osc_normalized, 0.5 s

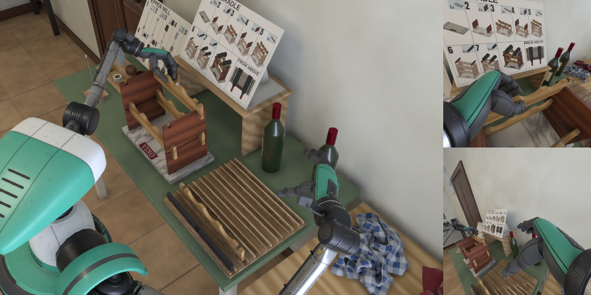R 511 -293 1315, -1 85 -53, 88 26 40, 96, tips 15 -12 123, 21 106 124, 4 106 125, -13 107 122, -28 104 102. L 610 426 1122, -2 -67 -74, -99 13 -10, 19, tips 16 -28 125, 22 -63 125, 4 -61 125, -13 -59 121, -28 -60 109. Base. Camera -35 -736 2087, 42 56 -71, 79 -61 0

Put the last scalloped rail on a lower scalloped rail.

[0.000, 0.000, 0.000, 0.000, 0.000, 0.000, -1.00, 0.000, 0.000, 0.000, 0.000, 0.000, 0.000, 0.000, 0.000, 0.000, 0.000, 0.000, 0.000, 0.000, 0.000, 0.000, -0.104, -0.189, 0.495, 0.000, 0.000, 0.000, 0.47, -0.006, -0.016, 0.005, -0.006, -0.004, 0.000, 0.000, 0.000, 0.000, 0.000, 0.000, 0.000, -0.001, -0.010, 0.001, 0.000, 0.000, 0.000]
